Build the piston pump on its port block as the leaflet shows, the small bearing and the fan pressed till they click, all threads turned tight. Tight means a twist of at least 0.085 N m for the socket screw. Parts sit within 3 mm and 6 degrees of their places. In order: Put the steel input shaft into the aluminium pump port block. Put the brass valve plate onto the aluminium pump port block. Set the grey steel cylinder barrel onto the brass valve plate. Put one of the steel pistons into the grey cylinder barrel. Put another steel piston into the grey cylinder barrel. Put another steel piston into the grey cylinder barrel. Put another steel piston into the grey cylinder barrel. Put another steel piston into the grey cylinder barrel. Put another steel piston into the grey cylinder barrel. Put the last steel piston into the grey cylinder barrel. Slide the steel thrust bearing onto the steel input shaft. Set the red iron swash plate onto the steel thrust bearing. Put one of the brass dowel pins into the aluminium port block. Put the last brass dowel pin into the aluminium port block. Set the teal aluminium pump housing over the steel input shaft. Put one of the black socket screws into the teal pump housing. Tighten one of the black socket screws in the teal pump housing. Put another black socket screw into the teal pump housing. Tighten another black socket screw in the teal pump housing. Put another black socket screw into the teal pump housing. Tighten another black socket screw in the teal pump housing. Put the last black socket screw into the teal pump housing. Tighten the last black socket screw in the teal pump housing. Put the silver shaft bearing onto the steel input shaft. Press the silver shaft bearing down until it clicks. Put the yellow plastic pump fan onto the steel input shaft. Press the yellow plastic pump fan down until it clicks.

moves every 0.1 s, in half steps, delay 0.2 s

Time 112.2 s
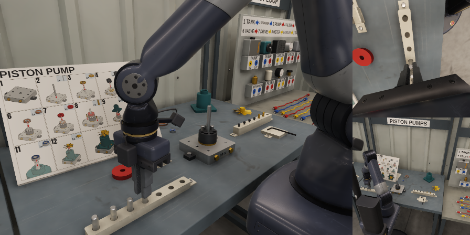C520 R479576348500600499577499436010e534454349

R512440514
R519448535
R533470557
R545490578
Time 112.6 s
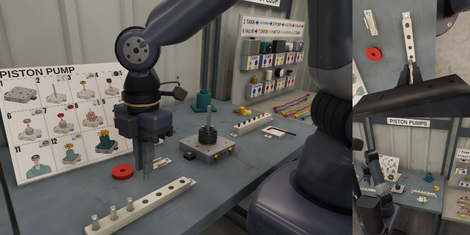C520 R481562351500600499577499437010e546448351

R556502595
R562504608
R566502610
R566502612
